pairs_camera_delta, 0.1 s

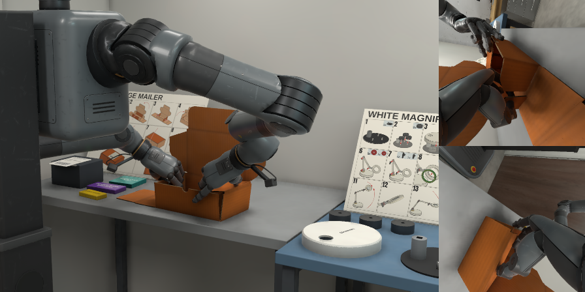R -1 106 1638, -3 33 94, -94 31 -14, 73, tips 19 1 123, 30 116 119, 6 64 126, -13 40 67. L -125 122 1795, 37 68 64, -81 -11 58, 0, tips 16 -38 107, 24 -52 109, 6 -45 62, -14 -43 57. Base. Camera 494, 1 -98 -19

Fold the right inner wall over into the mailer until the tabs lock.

R: position x=-1 y=+0 z=-1 rotation rx=-3.9 ry=+5.6 rz=-0.2 grip=+1 thumb thumb_x=+0 thumb_y=+0 thumb_z=+0 index index_x=+0 index_y=+3 index_z=-2 middle middle_x=+0 middle_y=+1 middle_z=+0 ring ring_x=+0 ring_y=+0 ring_z=+0 | L: position x=+0 y=+2 z=+0 rotation rx=-0.1 ry=+0.0 rz=+0.3 thumb thumb_x=+7 thumb_y=-18 thumb_z=-11 index index_x=-1 index_y=+14 index_z=-11 middle middle_x=+0 middle_y=+0 middle_z=+2 ring ring_x=+0 ring_y=+0 ring_z=+0 | base forward=+0 left=+0 turn_left=+0.0
